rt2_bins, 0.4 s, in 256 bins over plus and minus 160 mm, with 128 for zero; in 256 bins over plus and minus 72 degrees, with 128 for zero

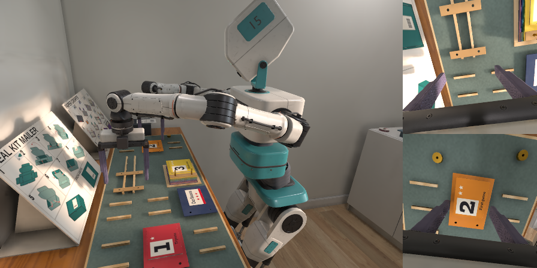R 497 -264 61, 0 0 -100, -100 -3 0, 96. L 587 167 91, 0 0 -100, -100 -2 0, 117. Base. Camera 503 885 505, -21 -91 -35, -98 21 3

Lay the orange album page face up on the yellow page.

0 128 126 111 128 128 128 65 128 128 128 128 128 128 21 128 128 128
